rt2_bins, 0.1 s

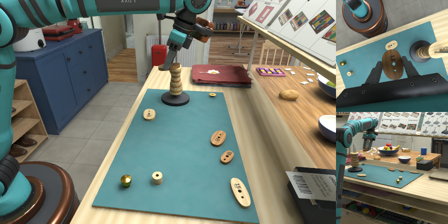R 755 121 237, -35 9 -93, 27 96 -1, 54. Camera 717 -580 461, 5 85 -52, 100 -5 0

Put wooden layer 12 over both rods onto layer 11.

0 131 144 136 130 131 101 153
